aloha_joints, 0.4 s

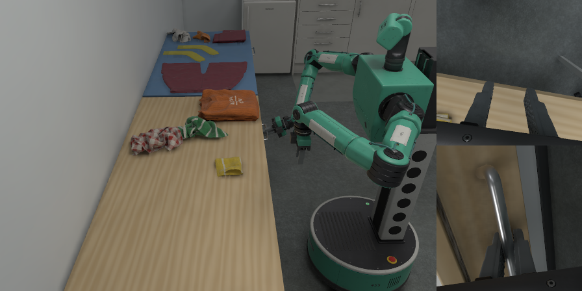R joints 63 63 -119 113 -34 -59 34, 545 -352 697, 91 -1 -42, -42 0 -91, 12. L joints 103 64 -95 125 -82 91 -118, 461 283 984, 1 0 -100, -1 100 0, 38. Torso joints 575. Base. Camera 734 1520 1896, 3 -82 -57, -100 -2 -3
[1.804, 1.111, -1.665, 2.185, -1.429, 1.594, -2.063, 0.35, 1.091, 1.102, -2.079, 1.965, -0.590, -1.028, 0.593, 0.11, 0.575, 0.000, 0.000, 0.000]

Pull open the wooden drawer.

[1.804, 1.114, -1.665, 2.191, -1.430, 1.594, -2.060, 0.35, 1.075, 1.119, -2.078, 1.992, -0.615, -1.050, 0.598, 0.00, 0.576, 0.000, 0.000, 0.000]
